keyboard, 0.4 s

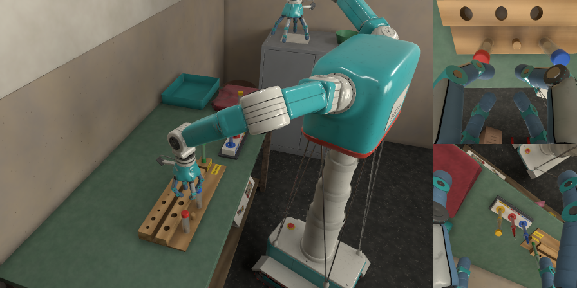R 302 426 1352, 0 100 0, -47 0 -88, 126, tips 0 -73 123, 72 0 123, 0 72 123, -72 0 123. L -96 739 752, 1 100 0, -44 0 90, 34, tips 0 23 123, 24 0 123, 0 -24 123, -23 0 123. Base. Camera 903, 0 59 81, 100 1 0

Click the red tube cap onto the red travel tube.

L> a9 f27 s27
